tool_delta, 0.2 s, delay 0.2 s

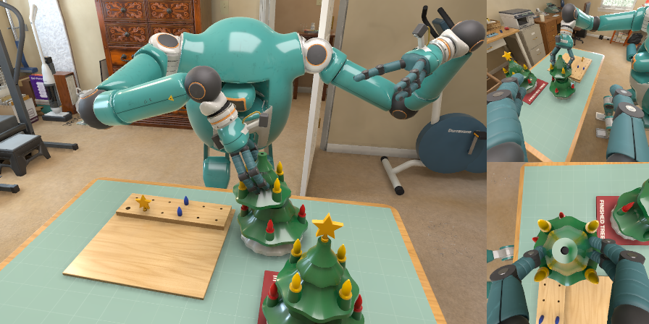R 42 367 608, 51 86 -5, -10 1 -99, 64, tips 0 -42 145, 12 38 146, -12 39 146. L 313 189 729, -88 41 -26, -27 4 96, 126, tips 0 75 145, 12 -74 147, -12 -74 147. Base. Camera 553, 0 48 88, 100 -1 0

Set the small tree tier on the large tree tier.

R520481523501499499485t500518497i500486498m500485498 L500500500
